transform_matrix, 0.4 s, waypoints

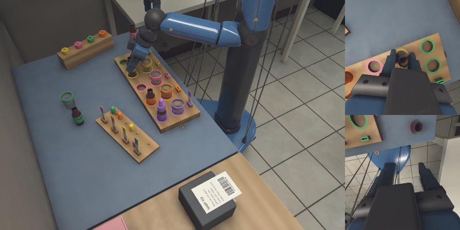R 262 -181 144, 0 0 -100, 16 -99 0, 75. L 421 35 73, 44 -17 -88, -36 -93 0, 32. Base. Camera 555 880 792, -22 -60 -77, -94 34 0
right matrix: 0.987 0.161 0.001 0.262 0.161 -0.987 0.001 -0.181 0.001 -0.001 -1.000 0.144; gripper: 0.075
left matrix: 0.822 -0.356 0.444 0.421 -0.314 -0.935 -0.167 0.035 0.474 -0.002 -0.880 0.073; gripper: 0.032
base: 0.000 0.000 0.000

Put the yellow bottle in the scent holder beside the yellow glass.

left matrix: 0.822 -0.355 0.444 0.421 -0.314 -0.935 -0.166 0.035 0.474 -0.003 -0.880 0.064; gripper: 0.024
